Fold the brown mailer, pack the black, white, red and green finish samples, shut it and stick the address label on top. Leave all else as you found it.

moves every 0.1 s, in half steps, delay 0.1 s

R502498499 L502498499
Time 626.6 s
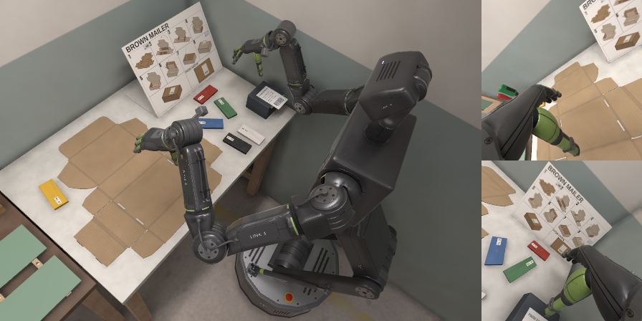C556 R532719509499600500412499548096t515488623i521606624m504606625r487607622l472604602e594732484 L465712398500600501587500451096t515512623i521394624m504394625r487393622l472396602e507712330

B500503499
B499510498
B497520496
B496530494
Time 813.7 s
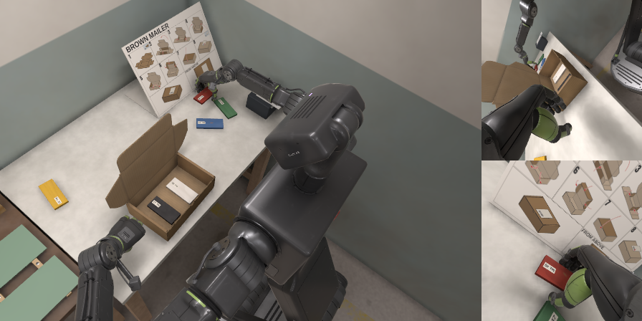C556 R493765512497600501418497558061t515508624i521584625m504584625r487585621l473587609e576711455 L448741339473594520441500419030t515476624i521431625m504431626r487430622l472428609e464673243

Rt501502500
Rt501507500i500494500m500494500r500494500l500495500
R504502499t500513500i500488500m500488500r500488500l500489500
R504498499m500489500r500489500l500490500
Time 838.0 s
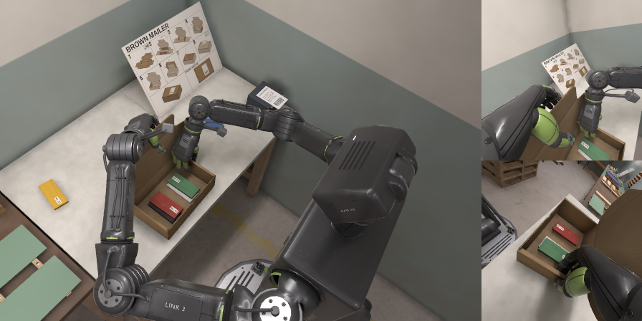C556 R486752415513599510446516417013t515536625i521562625m504565626r488560622l471555609e564706428 L467695398535590527535515408067t515494624i521412625m504413626r487412621l472411609e462684293

Rt502514495i499493498m500495498r500498499 L556522465509496508500
Rt503522490i499489496m500493497r500497499 L549538470509496510500i501503500
Rt504523490i499490497l500501500 L541552476509496510500
Ri500491497m500497499l500498500 L532566483507498508500i501507501
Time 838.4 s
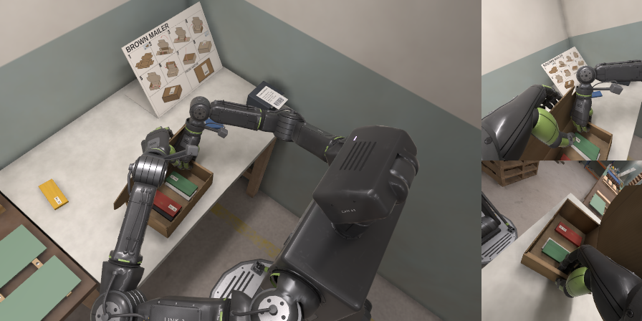C556 R486752415512599512447517417006t513539623i520558624m504560624r488559621l472560609e565706428 L477700392527589536537524410069t515494624i521408625m504412626r487412621l472411609e462689283

Rr500497499 L520574490505498509500i500508501
Rl500499500 L504580499505496509500i499506501m500504500
Rl500501500 L493584504502496508500i499501500m500506500
L494568506i500498500m500503500r498504502
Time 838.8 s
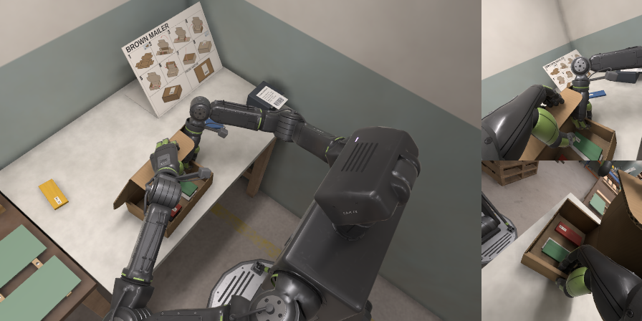C556 R486752415512599512446517417005t513539623i521558624m504560624r487559621l472559609e565706428 L480711391518588545537537415065t515494624i521416626m504412625r489408620l472411609e465699276

L496532506494500496500i500497500r498506502
Ri499490496 L502478499493502492500m500499500r499504501l500499500
Rl500499500 L504446494489504491500r499503501
R503496497 L494432500488504489500
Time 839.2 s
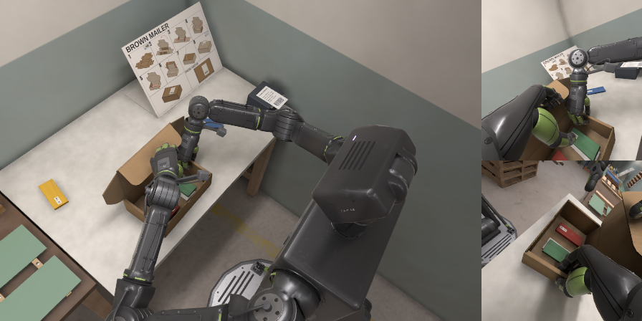C556 R486752415513599510446516417005t514539623i520559624m504560624r487559621l472560609e564706428 L479714391521589541537532413066t515494624i521413626m504413625r488413622l472411609e466701276

L480432509488504487500
L473432515488506489500r499499500
L474438517491506490500
L487460511496504493500r500498499e492468521
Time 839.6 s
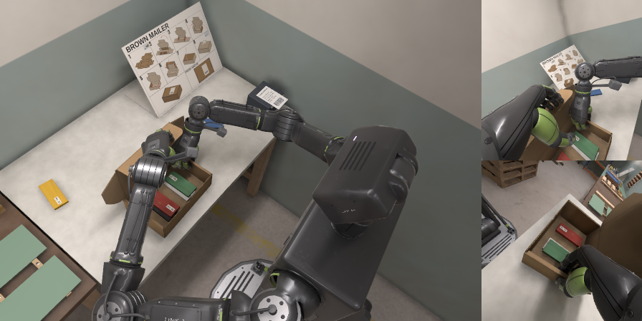C556 R486752415513599510446516417005t514539623i520559624m504560624r487559621l472559609e564706428 L475700393529590532536521409066t515494624i521413626m504413625r487414622l472411609e462690283

Lr501498499
hold
hold
Rt503515494i500492497l500501500 L538508475499510509500t500505500i500494500m500494500r500494500l500495498
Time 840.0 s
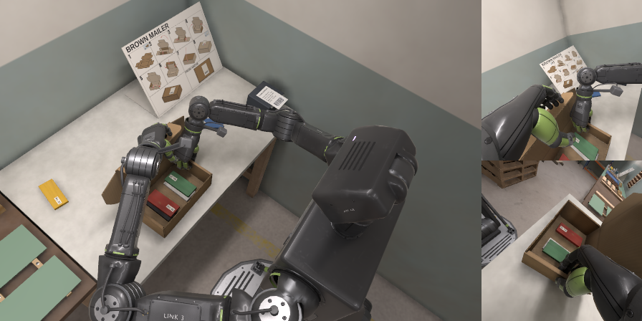C556 R486752415513599510446516417005t514539623i520559624m504560624r487559621l472559609e564706428 L474697394532590531535519408066t515494624i521413626m504413625r487412621l472411609e461686285

R502494499t501505498i500497499m500499499r500499500l500501500 L576518455497522518500
R508474493t500499500i500501500m500501500r500501500 L590520446498526520500m500496500r500496500
R515454489t500497500i500503500m500503500r500503500l500503500 L592520446495528518500t500502500m500499500
R515444489t500496500i500505500m500505500r500505500l500505500 L590522448495530518500
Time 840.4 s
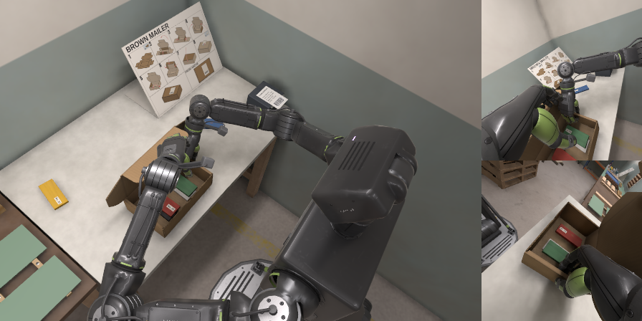C556 R487749414513599510446516417008t513537623i520561624m504561624r487560621l473560609e565705428 L489701385525594525519521404077t515498624i521407626m504407625r487406621l473408608e461688281

R518446492498502501500t501479501i500518501m500515501r500512500l500518500 L582524453496530520500
R532460502494512500500t501469501i500527501m500528501r500525500l499528500 L554526470496528520500
R547474515487524500500t501470501i500525501m500522502r500524501l498524499 L519528494496528520500
R553480523484530501500m500515500l500515497 L479530521496530520500
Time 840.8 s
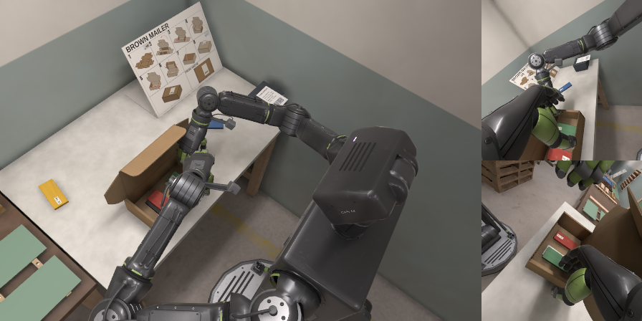C556 R491739413513599508443514419044t514519625i520578626m504577625r487574622l472579611e569703432 L502706376516597519497520402078t515499624i521407626m504407625r487406621l473408608e461689279

R554480525484530501500m500506500r500509500l501506498 L446530542498530520500
R548480525484530501500 L432536551498528520500
R540480527484530501500 L433546547498528520500
R531482532484530501500 L452564532497530522500e506506532
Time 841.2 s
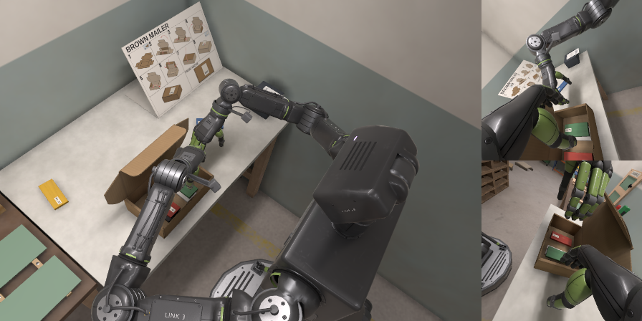C556 R503735419512599491424503435077t515501625i520592626m504592625r487593622l472594607e585705436 L491715386503599514470514406078t515499624i521407626m504407625r487406621l473408608e462688284

R522482535484530501500 L473580519497530522500
R511482541484530503500i501500500 L488592508498528521500
R502484546486530502500 L498600501500526519500
R495484550485530500500 L503600510500516513500
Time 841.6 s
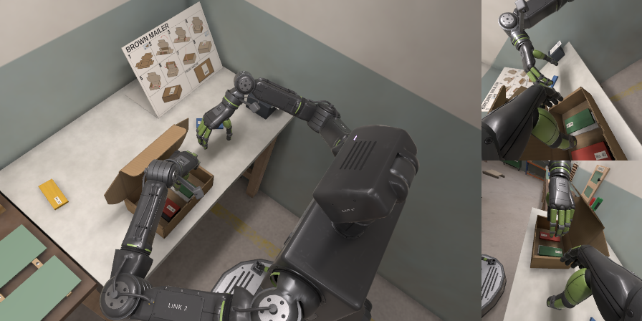C556 R507731427506597476411494455077t515501625i521592626m504592625r487593622l472594607e595704438 L485734390490599512449506414078t515499624i521407626m504407625r487406621l473408608e464692290

R487484552484530501500 L502598520
R484484554484530501500 L500600515
R484484554484530503500 L496596506500500500500e523538512
R485484553486530502500 L475560512496500495500
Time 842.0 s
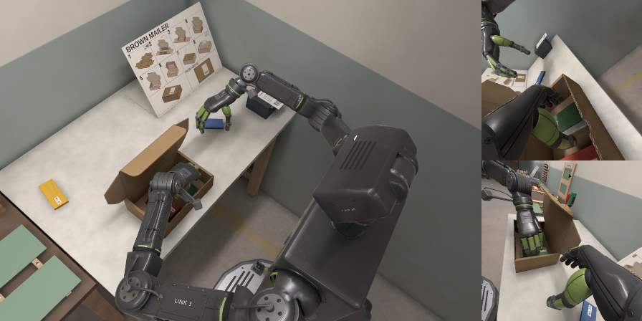C556 R503728439498593463403490477077t515501625i521592626m504592625r487593622l472594607e596703438 L485756394488599512444503417078t515499624i521407626m504407625r487406621l473408608e469702293

R482486548486528502500 L452520528494500489500
R459500530492518501500 L440500536494500487500
R436514510 L444502535492500488500
R426522492 L466516519496500493500
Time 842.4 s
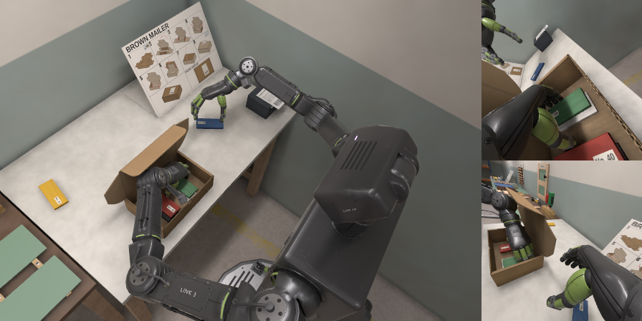C556 R496727448491589456401487495077t515501625i521592626m504592625r487593622l472594607e591703438 L475762400496600507445504417078t515499624i521407626m504407625r487406621l473408608e473704302

R431524480 L489528504
R442526462 L498522494
R458526453
R498518461503502503500 Lt500497501
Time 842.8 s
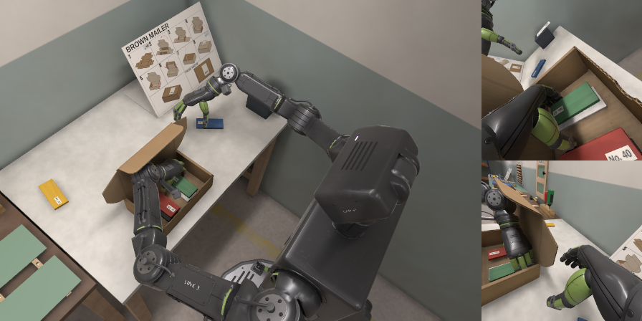C556 R482733442491590457401488494077t515501625i521592626m504592625r487593622l472594607e577704435 L473764403497600506445503417079t515501624i521407626m504407625r487406621l473408608e475703309

R540504473504504507500e569520507
R557498469510508512500
R552498454514510519500
R536498440517512522500 Lt499495501m500501500
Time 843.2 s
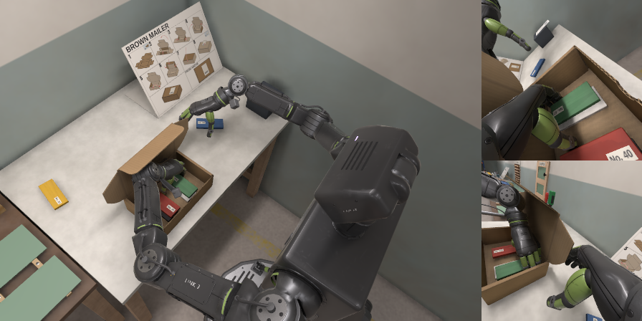C556 R489735435483591463402481498077t515501625i521593626m504592625r487593622l472594607e589708435 L472764403496600505445502417079t516501624i521407626m504407625r487406621l473408608e476703310

R520498431520512523500i500499500 Lt500491501i500502500m500502500
R502498426520510523500 Lt500486501i500505501m500503500
R485500427518508524500 Lm500503500
R469502436519506526500i503502499
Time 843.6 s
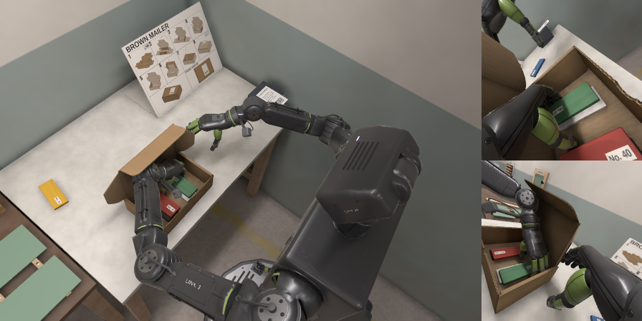C556 R492735422464591479407464503076t515501625i519591626m504592625r487593622l472594607e606713432 L472764403496600505445502417077t515500625i521407626m504409625r487406621l473408608e475703310

R460504448520506523500 Lt500489501i500504500
R471502467513504515500i503504499 Lt500490501i500503500m500499500
R491500486 Lt500492501i500502500
R530496488503500501500i502504500 Lt499493500
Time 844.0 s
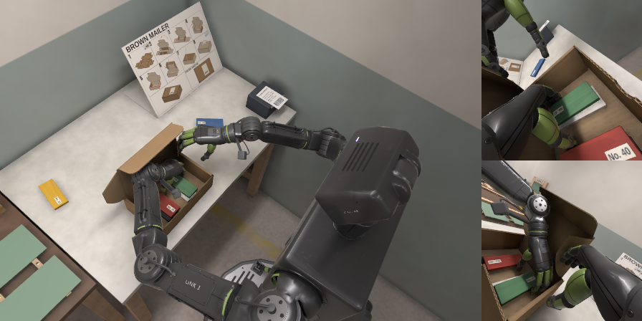C556 R486735414451587490413451502076t515501625i521591625m504592625r487593622l472594607e604721425 L472764402496600505445502417074t516499625i521410626m504410625r487406621l473407608e476703310

R562492484503500503500i501504500 Lt499495500i500499500m500499500
R578492496
R578492515 Lt499496500m500499500
R563488541i499499500 Lt499497500m500499500
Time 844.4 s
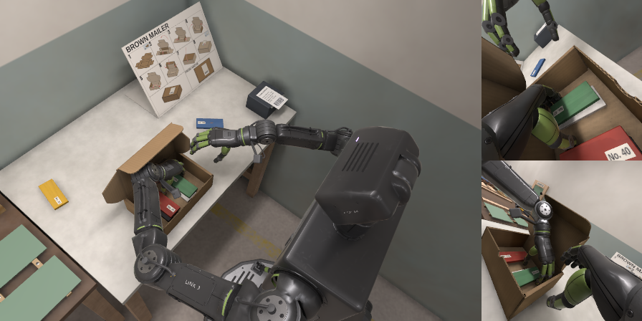C556 R500734413450586492414450502078t515501625i522595625m504592625r487593622l472594607e617719424 L472764402496600505445502417075t516499624i521410626m504409625r487406621l473407608e476703310

R545484555
R524488541i499498501 Lt500498500i500498499m500499500
hold
hold
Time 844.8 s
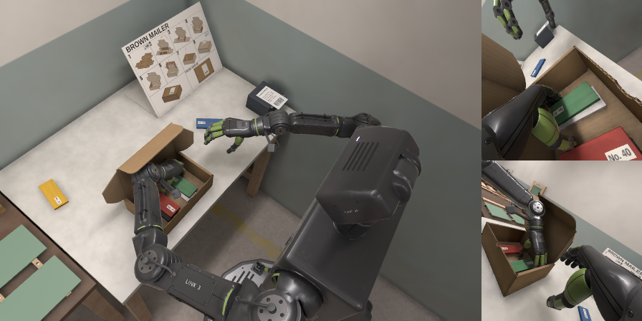C556 R509732422450586491413450502077t515501625i521594625m504592625r487593622l472594607e629705430 L472764403497600505445503417077t515500624i521409626m504408625r487406621l473407608e476703310

R497498497 Lt499499501i500498500m500499500
L503516491i500499500
L519498479505500503500
L539480464508502506500t500498501
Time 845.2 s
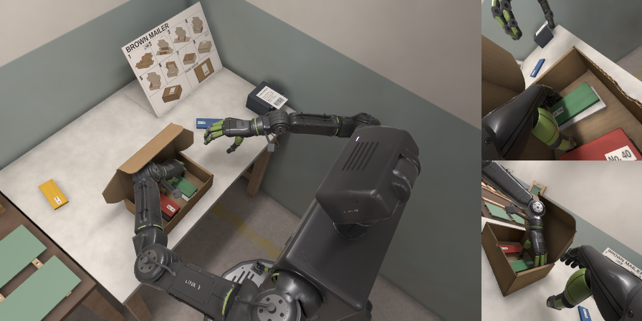C556 R508732422450586491413450502077t515501625i521593626m504592625r487593622l472594607e629705430 L473764402496600505445502417079t514501624i521407625m504407625r487406621l473407608e476703310

L561470453511504509500t501498500e469498424
L570466450512504513500t501499500
L548446468509502508500
L519420488t500501500
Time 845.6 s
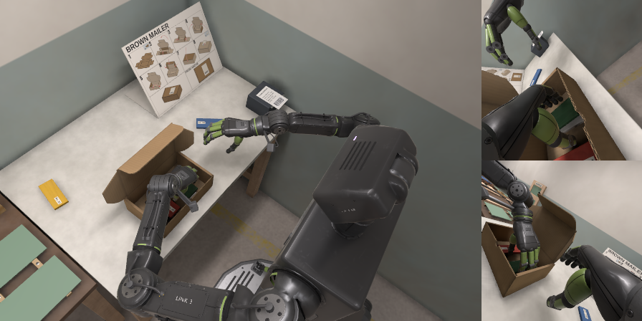C556 R508732421450586491413450502077t515501625i521593626m504592625r487593622l472594607e629704430 L485758393488598512443503418076t515498625i521407625m504407625r487406621l473407608e470703295

L502406499
R497500497502498499500 L498412494499498498500
R484500476507488496500 L485438461499488492500
R470502453512476492500 L469466424501478483500
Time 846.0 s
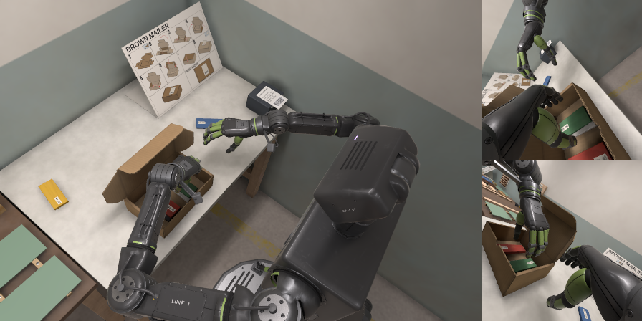C556 R508732421451587491413451500077t515501625i521593626m504592625r487593622l472594607e629704430 L485739392488598513444504417077t515499625i521407625m504407625r487406621l473407608e466696293

R460502441515472489500 L461480405502472479500
R460504441515472489500 L461484403499472477500e496492396
R463504445515472489500 L463484409500472479500e502484401
R464504446515470489500 L462482413500472479500
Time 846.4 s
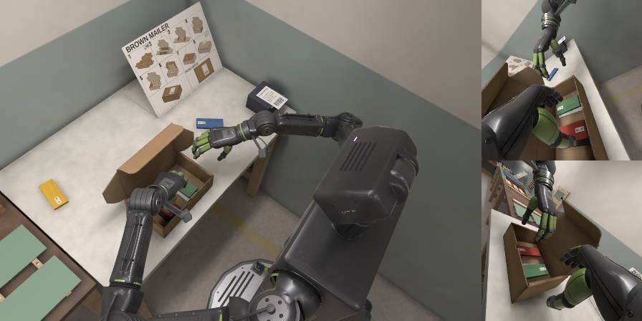C556 R500734409460591492412459476077t515501625i521593626m504592625r487593622l472594607e616708433 L477735372501599512463512408077t515499625i521407625m504407625r487406621l473407608e463694272

R464504446516470491500 L455484420500472479500
R464506446514472491500 L443484428500472479500
R461504445513472489500 L431484440500474479500
R461504445515472489500 L420486452500474479500
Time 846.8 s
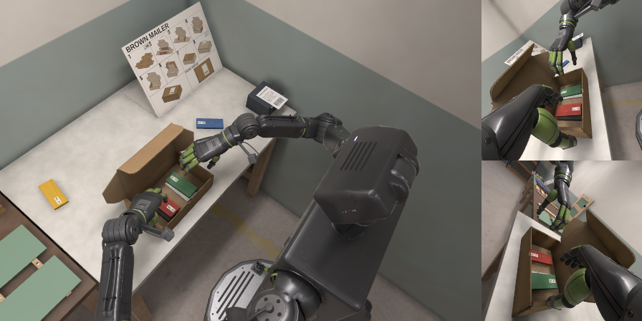C556 R492735398469595495417470453077t515501625i521593626m504592625r487593622l472594607e599711433 L466731355514598514486516402077t515499625i521407625m504407625r487406621l473407608e466691253

R461504445516472491500 L411486459500472479500
R464504446514472491500 L410486462500472479500
R464504446513470489500 L410486462500472479500
R463504445515470489500 L410486462500472479500
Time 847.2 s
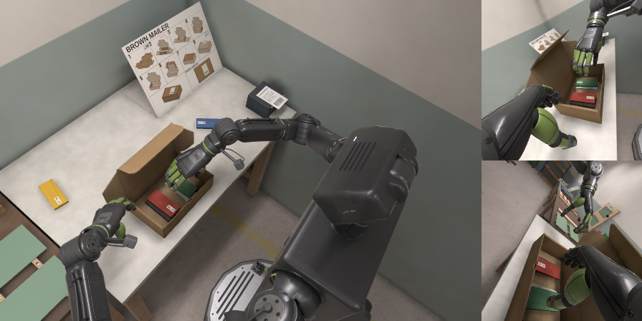C556 R483737386477597500428483433077t515501625i521593626m504592625r487593622l472594607e581712430 L447729347527595518510516402077t515499625i521407625m504407625r487406621l473407608e468689247

R463504445516472491500 L411484463500472481500e492488509
R467510448514474491500 L416488472499474484500
R470544465507484496500 L439506519499484490500
R474580483502494499500 L470526570
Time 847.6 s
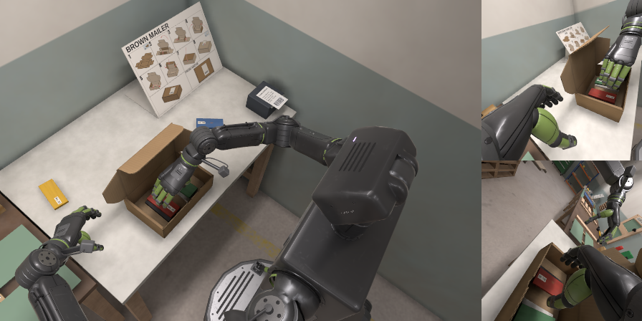C556 R475740375484598507443497418077t515501625i521593626m504592625r487593622l472594607e563709425 L427727341536590524531513406077t515499625i521407625m504407625r487406621l473407608e466687248

R486602496500500500500 L501538596
R495596504 L519538593
R480560517496500495500 L518522555
R458520532493500490500 L509506516
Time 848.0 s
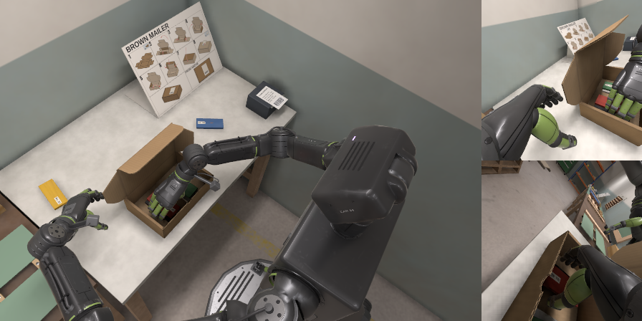C556 R471761374485599507443497418077t515501625i521593626m504592625r487593622l472594607e561715418 L427735359537590524531512406077t515499625i521407625m504407625r487406621l473407608e463692265

R443500539490500488500
R446504536491500490500 L505498496
R469516522494502494500 L522496483504496505500
R495528510 L542496468506494511500
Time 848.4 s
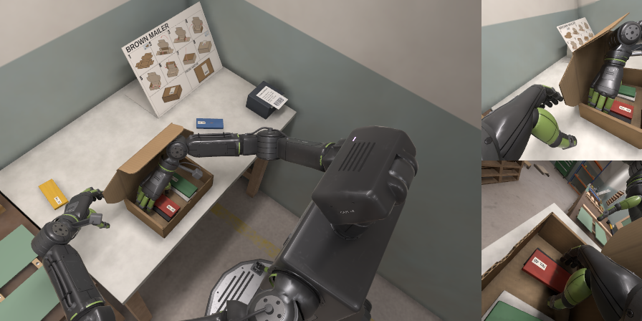C556 R459763382493600500443496418077t515501625i521593626m504592625r487593622l472594607e550711412 L428735359536590525532513406077t515499625i521407625m504407625r487406621l473407608e463693266

R505522503t500501500 L558496465507492517500e521494414
R509522503 L564498477510490520500e523488419
Rt500503500 L564500496514488523500
R507520508498500501500t501504500 L565500513514490525500
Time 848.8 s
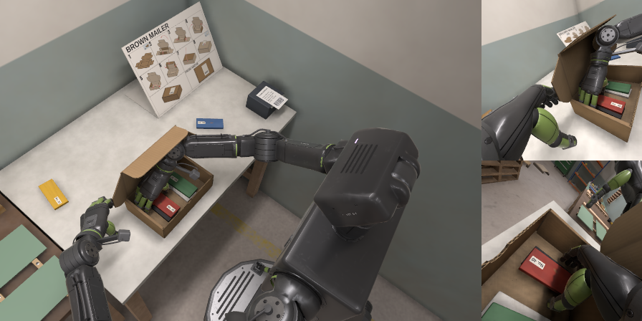C556 R459764381494600501443498418079t514498624i521593626m504592625r487593622l472594607e547711410 L439735353521592533536524410078t515499625i520406625m504407625r487406621l473407608e468692248

L563500526514492523500i502501501
Rt501505501 L556500537514494523500e515534495
Ri499499499 L545502549514494525500i503499500e523568514
Rt500505501 L533504557514494525500e528584529
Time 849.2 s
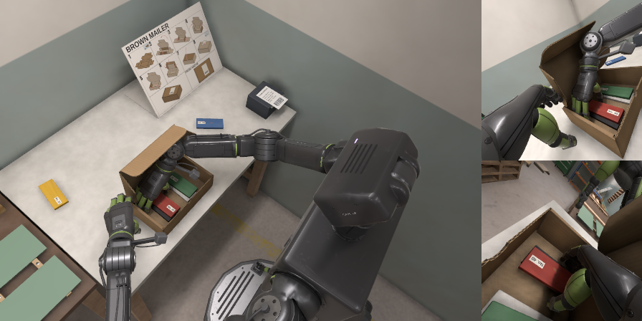C556 R459764382494600502443498418079t515499624i522593626m504593625r487593622l472594607e547710410 L450735358502590544536540416076t515499625i520409626m504407625r487406621l473407608e471694242

L518502543510494518500i503497499e521558525
Rt500506501m499500500 L508500518e509524510
L518494484501500504500i501496500
L539492452501500504500i501496500
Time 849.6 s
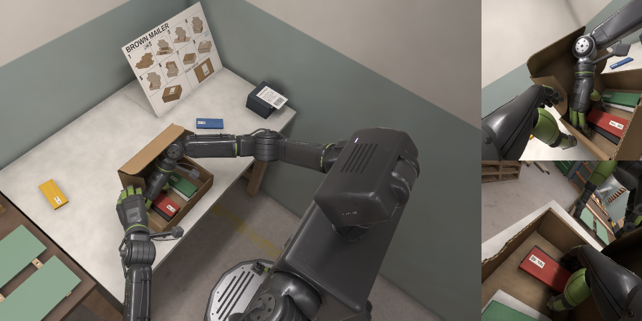C556 R459764382494600502443498418078t516499624i521592625m504593625r487593622l472594607e547710410 L454735365491587549535549420076t515499625i522409625m504407625r487406621l473407608e476706246

Rt499506501 L537492432
L519494422
L490490423i499501500
Rt499506501 L468486433i498501500
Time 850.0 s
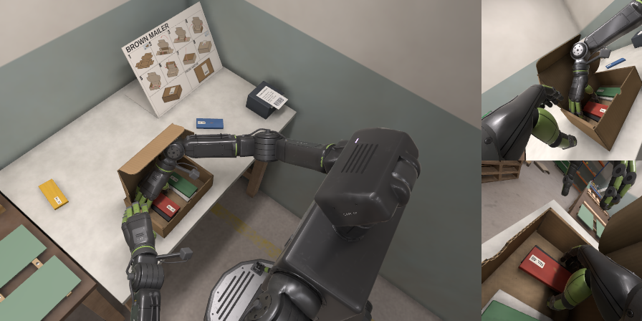C556 R459764382494600502443499418078t515500624i521592625m503593625r487593622l472594607e547710410 L459734349490586550534550420078t515499625i523406625m504407625r487406621l473407608e481701232

Rm501500500 L470488457i498501500
Rt499507501 L487494485i499501500
L498498501
hold
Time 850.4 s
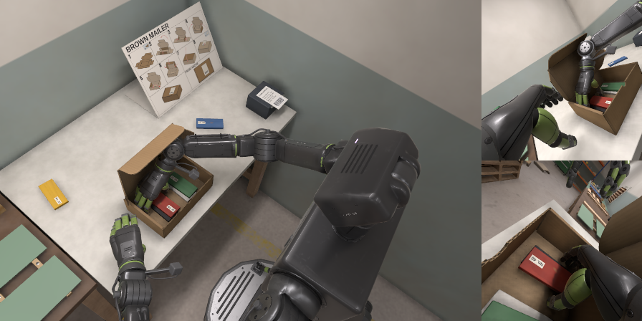C556 R459764382495600502442499418078t515500625i521592625m504593625r487593622l472594607e547710410 L455732341490586550534550420078t515499625i521407625m504407625r487406621l473407608e482690225

R509520503t499507500i500494500m500497500r500498500l500497501 L501496502t500498500i500503500m500504500r500504500l500504501
R520508496497500505500t500512500i500487501m500488500r500489500l500489502 L499472503494502496500t500490500i500512500m500512500r500512500l500511501
R533492485501500508500i500493501 L497442505490508488500i500512500m500512500r500512500l499505501e480460504
R546478473504500511500t502512500i501494500m500495500r500491499 L493424511487510485500t500490500i500505500m500505500r500505500l499502499e473458515
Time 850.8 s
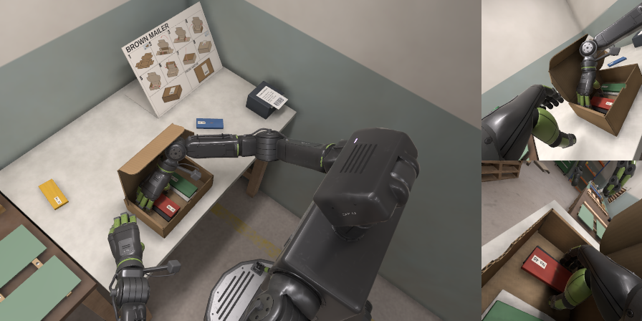C556 R461764381493600503442498418065t513505624i520585625m504585625r487586622l472586609e549711411 L454728341493588548534547419064t515494625i521415626m504415625r487415621l473416610e481688225

R559470462507500515500t501503500i501502500m500496500l500498500 L484422528484512482500t500498500i500504500m500503500r500503500l500502499e460480540
R563462459507500515500t500503500i500502500r500498500 L471424547483516478500t500498500i500502500m500502500r500502500l500503500
R540440475t501507500i500495500l500499500 L462438565484516478500t500501500i500501500m500501500
R512418492t500500499i500499500 L453450576485514480500t500493499i500503499m500502499
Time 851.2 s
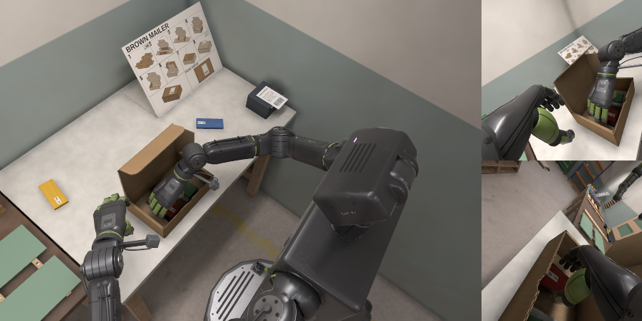C556 R472757374484598508443497418054t515513625i521584626m504580625r487580621l473582609e560715418 L449712348510593536530532410054t515488625i521420625m504420625r488419621l473418609e473684234

R500408500t500500499 L448456580483514480500t500501500i500501500m500501500
R506412500497502499500t500498500i500499500 L450456579483514480500t500493499i500504500m500502500
R524424497491512497500 L454458573484512482500t500501500i500499500m500500501
R540436494485524492500 L462462565486512483500
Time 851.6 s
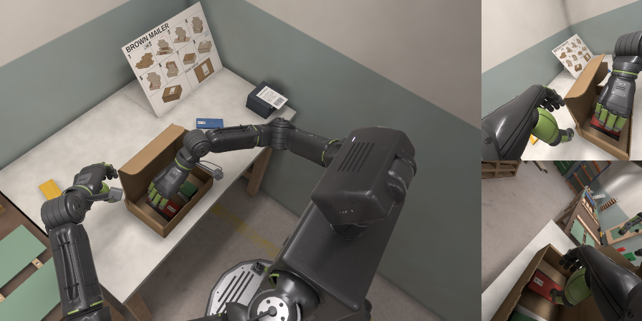C556 R473738373484599506441496419051t515514624i521581626m504579625r487580622l472582609e559709422 L438703365528593522524516404047t515484624i521423625m504421625r488420621l473418609e461683261

R546440498481528492500 L479476538491506490500t500502500m500499500
R546440506480528490500
R543438516480530490500 L499500498501498502500
R540436525480530490500
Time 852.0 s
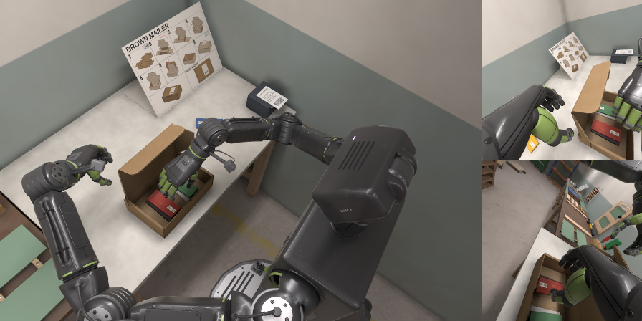C556 R483725374491599495425490435050t515514624i521580626m504579625r487580622l472582609e564708426 L435699372535592515520509402050t515486624i521421625m504421625r488420621l473418609e459678279

R540436533480530490500
R539436538480530490500
R539438538480528490500e532474528
R537438538480528490500
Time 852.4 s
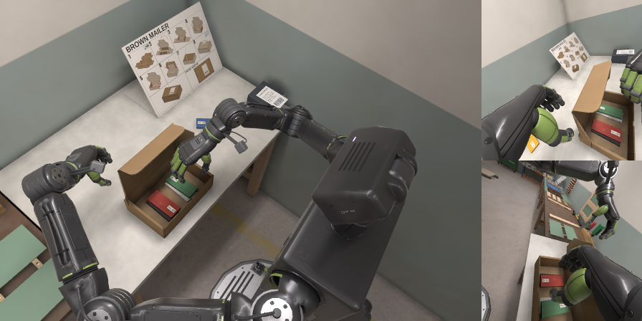C556 R491711380496598481411487455050t515514624i521580626m504579625r487580622l472582609e571705432 L434700372535592516520509403050t515486624i521421625m504421625r488420621l473418609e459678279

R532440547482526491500
R523444560486520494500
R512450578492512496500
R504458591495506497500
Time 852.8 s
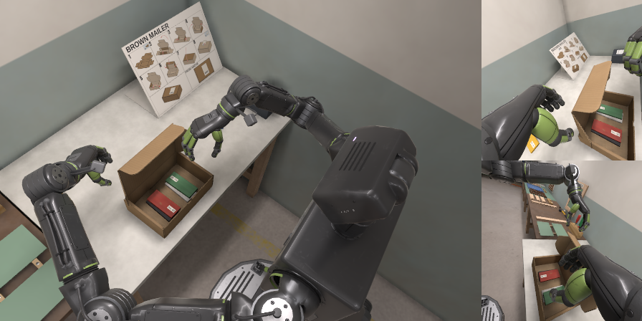C556 R497699392497595469404488473050t515514624i521580626m504579625r487580622l472582609e579699438 L434700372534592516520509403050t515486624i521421625m504421625r488420621l473418609e459678279

R499462597497504497500
R496462598497504499500
R494464599497504499500
R491468595497504499500
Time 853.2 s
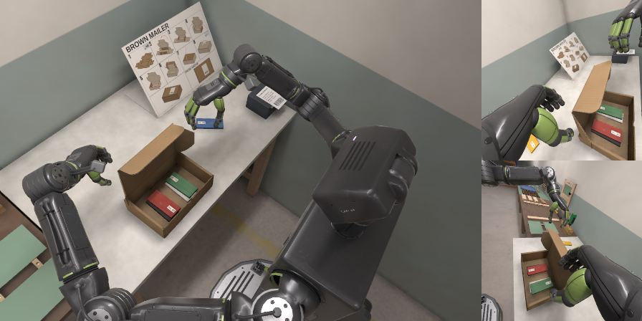C556 R496691413497594467403489477050t515514624i521580626m504579625r487580622l472582609e582692441 L434700372535592516520509403050t515486624i521421625m504421625r488420621l473418609e459678279

R484472593497506499500
R474482584497506499500
R453514544497506499500
R431548501497508499500
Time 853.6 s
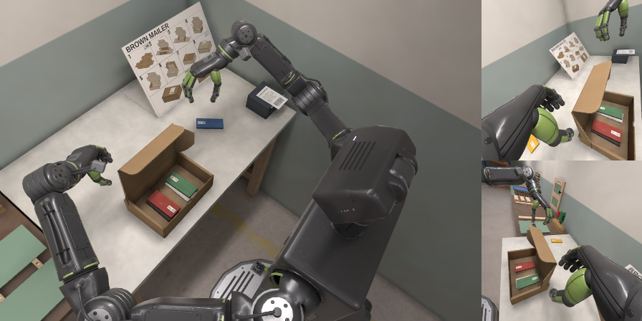C556 R491686433497593464402490481050t515514624i521580626m504579625r487580622l472582609e578686442 L434700372534593516520509403050t515486624i521421625m504421625r488420621l473418609e459678279

R421564477497508497500
R426560473497506497500
R456536480
R487512492501502502500 L503496497
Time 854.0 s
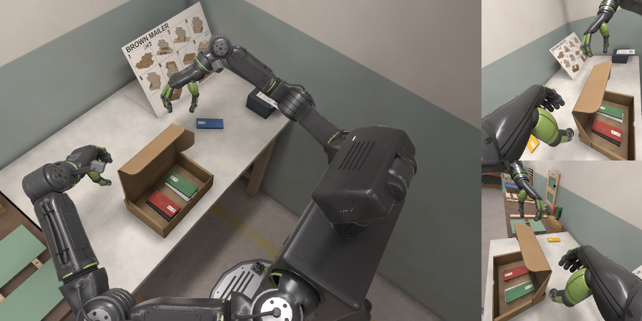C556 R475699429498592461401492485050t515514624i521580626m504579625r487580622l472582609e567689437 L434700372535592516520509403050t515486624i521421625m504421625r488420621l473418609e459678279

hold
hold
hold
R501498497
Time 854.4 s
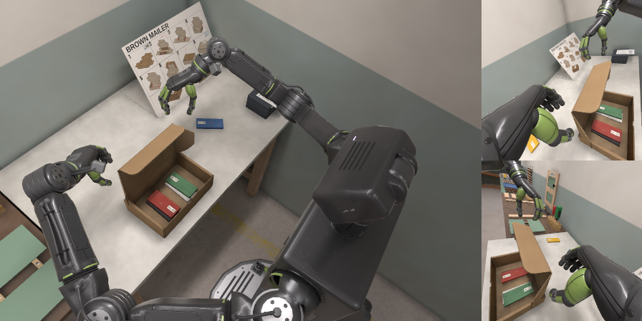C556 R474699429497592462401491486050t515514624i521580626m504579625r487580622l472582609e566690436 L435699372534593516520509403050t515486624i521421625m504421625r488420621l473418609e459678278

R501512497 L501512497
R503536497 L501538497
R506554498 L503556497e503522497
R504560499 L503560497
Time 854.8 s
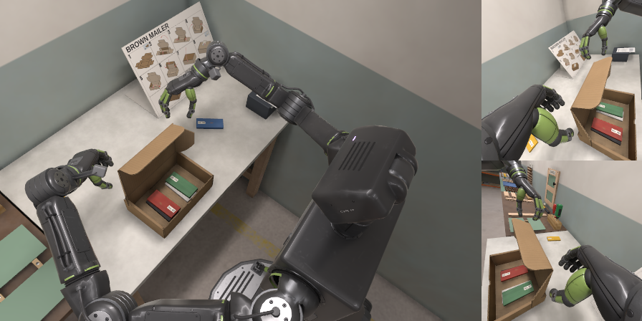C556 R474705429497592462401491486050t515514624i521580626m504579625r487580622l472582609e567692436 L434705372535592516520509403050t515486624i521421625m504421625r488420621l473418609e459680278

R503548495 L506548498
R500528487 L512528505499500498500
R493512479 L517512513
R485506471 L520506523
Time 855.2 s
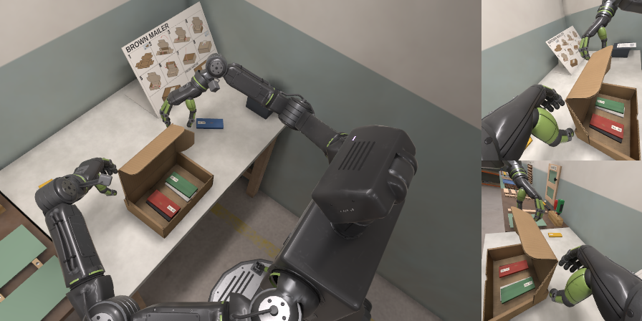C556 R474714428497592462401491486050t515514624i521580626m504579625r487580622l472582609e569697435 L435714372535592516520509403050t515486624i521421625m504421625r488420621l473418609e460685277

R482506470 L522504529
R484504469 L524504528
R495506472500502500500 L526508515503500501500
R514512472499502504500t500501500 L530512497507498502500
